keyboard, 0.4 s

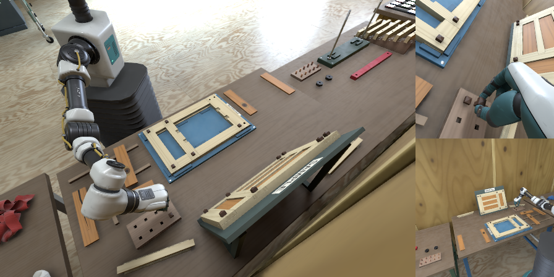R -199 657 247, 0 100 0, 86 0 51, 2, tips 15 34 124, 16 58 126, 7 44 65, -10 41 58, -21 41 52. Base. Camera 1560, -5 79 61, 100 6 0

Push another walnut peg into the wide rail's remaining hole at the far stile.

> d84 r1 w58 e17 x2 middle 0 1 -1 ring 0 1 -1 little 0 1 -2
